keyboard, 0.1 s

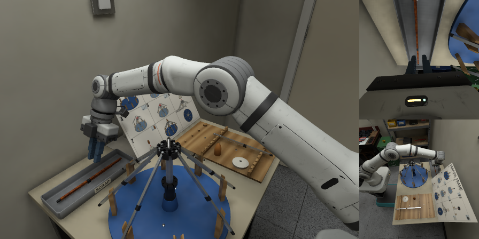R -264 456 545, -24 93 -29, 85 6 -53, 16. Base. Camera 537, 0 50 86, 100 -1 0

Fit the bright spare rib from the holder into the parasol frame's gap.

> d19 r14 w3 q4 z9
